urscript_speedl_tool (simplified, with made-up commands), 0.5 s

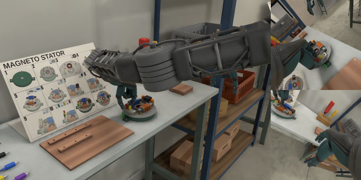R 360 421 969, 0 100 0, -64 0 77, 86, tips 15 -4 125, 24 97 125, 6 98 125, -10 40 66. L -31 476 914, 1 100 -1, -84 0 -54, 10, tips 15 -29 124, 15 -65 125, 7 -42 72, -10 -40 65. Base. Camera 529, 0 41 91, 100 -1 0

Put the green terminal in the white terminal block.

right: speedl(in_tool([0.000, 0.000, 0.000, 0.00, 0.00, 0.00]), a=5)
right: rq_move(26)
right: set_thumb([0.000, 0.000, 0.000])
right: set_index([0.000, 0.000, 0.000])
right: set_middle([0.000, 0.000, 0.000])
right: set_ring([0.000, 0.000, 0.000])
left: speedl(in_tool([0.004, 0.006, -0.062, 0.01, 0.00, -0.34]), a=5)
left: rq_move(229)
left: set_thumb([0.000, 0.000, 0.000])
left: set_index([0.000, 0.000, 0.000])
left: set_middle([-0.001, -0.003, 0.004])
left: set_ring([0.000, 0.000, 0.000])
set_base([0.000, 0.000, 0.000])
